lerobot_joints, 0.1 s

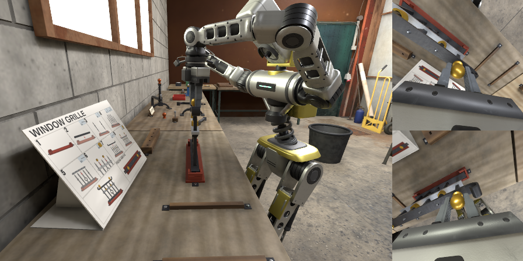R joints 128 48 -103 113 -61 95 -82, 364 -180 278, 0 0 -100, -56 -83 0, 30. L joints 129 16 -113 83 -52 85 61, 452 53 278, 0 0 -100, -6 100 0, 30. Torso joints 417. Base. Camera 729 725 408, -37 -88 -30, -92 38 1
{"right_j1.pos": 128.3, "right_j2.pos": 47.5, "right_j3.pos": -102.5, "right_j4.pos": 112.8, "right_j5.pos": -60.6, "right_j6.pos": 95.3, "right_j7.pos": -82.4, "right_grip.pos": 27, "left_j1.pos": 128.6, "left_j2.pos": 16.2, "left_j3.pos": -113.4, "left_j4.pos": 82.8, "left_j5.pos": -52.2, "left_j6.pos": 85.5, "left_j7.pos": 60.7, "left_grip.pos": 27, "t1.pos": 416.8, "forward.pos": 0.0, "left.pos": 0.0, "turn_left.pos": 0.0}

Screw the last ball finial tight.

{"right_j1.pos": 131.5, "right_j2.pos": 46.9, "right_j3.pos": -106.6, "right_j4.pos": 112.8, "right_j5.pos": -59.2, "right_j6.pos": 93.3, "right_j7.pos": -55.9, "right_grip.pos": 0, "left_j1.pos": 125.3, "left_j2.pos": 17.3, "left_j3.pos": -108.7, "left_j4.pos": 82.8, "left_j5.pos": -56.1, "left_j6.pos": 88.3, "left_j7.pos": 35.1, "left_grip.pos": 0, "t1.pos": 416.4, "forward.pos": -0.1, "left.pos": 0.0, "turn_left.pos": 0.0}
